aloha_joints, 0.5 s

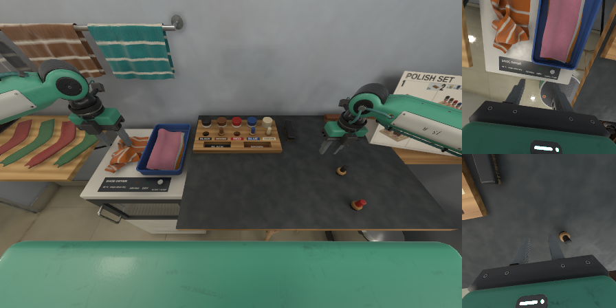R joints 88 70 -90 117 -91 89 -133, 494 -363 947, 0 0 -100, 1 -100 0, 36. L joints 112 73 -107 119 97 -91 45, 477 381 1010, 0 0 -100, 0 -100 0, 58. Torso joints 608. Base. Head 0 52. Camera 129 0 1392, 61 0 -79, 0 -100 0
[1.957, 1.274, -1.871, 2.072, 1.697, -1.581, 0.784, 0.52, 1.537, 1.225, -1.563, 2.045, -1.592, 1.557, -2.328, 0.33, 0.608, 0.000, 0.000, 0.000, 0.002, 0.907]

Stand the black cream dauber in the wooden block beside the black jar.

[1.954, 1.274, -1.873, 2.073, 1.694, -1.577, 0.784, 0.52, 1.508, 1.395, -1.564, 2.083, -1.608, 1.534, -2.459, 0.33, 0.610, 0.000, 0.000, 0.000, 0.003, 0.906]
